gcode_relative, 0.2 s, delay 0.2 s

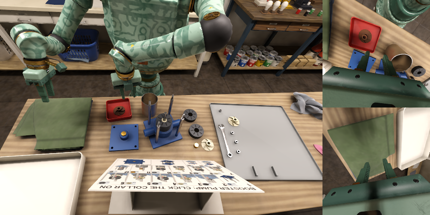R 446 -316 171, 34 -2 -94, 91 25 33, 38. L 349 -19 138, 0 -1 -100, -45 89 -1, 38. Base. Camera 770 148 660, -59 -2 -81, -14 99 8

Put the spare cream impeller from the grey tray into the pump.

T2 G91 G1 X-2.1 Y37.1 Z25.9 A0.1 B0.2 C-1.7 S38.1
